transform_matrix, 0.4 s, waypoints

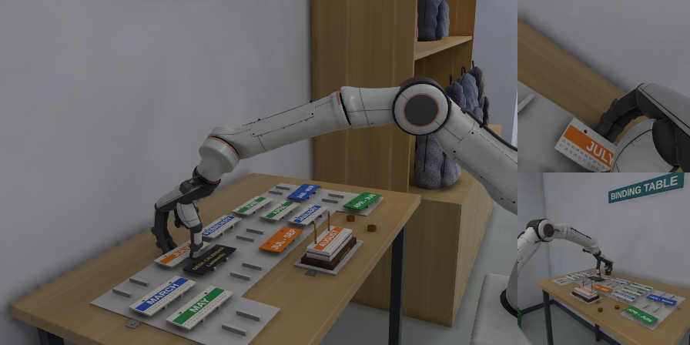R 841 188 22, 0 1 -100, 100 -7 0, 56, tips 21 26 177, 34 104 178, 9 103 178, -14 57 94, -30 55 84. Base. Camera 137 1026 542, 47 -83 -30, -88 -48 -5
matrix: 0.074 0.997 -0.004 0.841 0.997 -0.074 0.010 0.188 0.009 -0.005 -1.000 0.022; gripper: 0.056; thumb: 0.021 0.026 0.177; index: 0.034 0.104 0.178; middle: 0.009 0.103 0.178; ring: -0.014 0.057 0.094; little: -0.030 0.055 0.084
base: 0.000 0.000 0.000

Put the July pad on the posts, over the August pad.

matrix: 0.074 0.997 -0.005 0.841 0.997 -0.074 0.009 0.188 0.009 -0.005 -1.000 0.028; gripper: 0.039; thumb: 0.022 0.036 0.175; index: 0.033 0.100 0.177; middle: 0.009 0.102 0.177; ring: -0.014 0.057 0.087; little: -0.029 0.057 0.078
